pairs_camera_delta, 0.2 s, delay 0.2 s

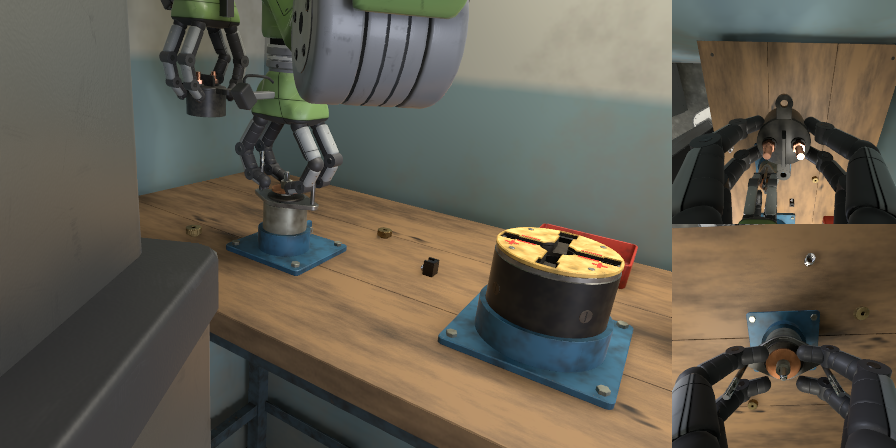R -65 -44 666, -7 94 34, -82 -25 52, 27, tips 19 -22 130, 18 21 131, -18 20 131, -18 -22 131. L -192 -198 759, -8 94 34, 57 -23 79, 43, tips 18 29 146, 18 -30 146, -18 -29 146, -18 29 146. Camera 274, 7 -94 -34

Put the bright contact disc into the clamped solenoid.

R: position x=-16 y=-42 z=-29 grip=+2 thumb thumb_x=+0 thumb_y=+0 thumb_z=+0 index index_x=+0 index_y=+2 index_z=+0 middle middle_x=+0 middle_y=+2 middle_z=+0 ring ring_x=+0 ring_y=-1 ring_z=+0 | L: position x=+0 y=+0 z=+0 grip=-15 thumb thumb_x=+0 thumb_y=-9 thumb_z=-2 index index_x=+1 index_y=+13 index_z=-3 middle middle_x=+2 middle_y=+12 middle_z=-3 ring ring_x=+2 ring_y=-12 ring_z=-3
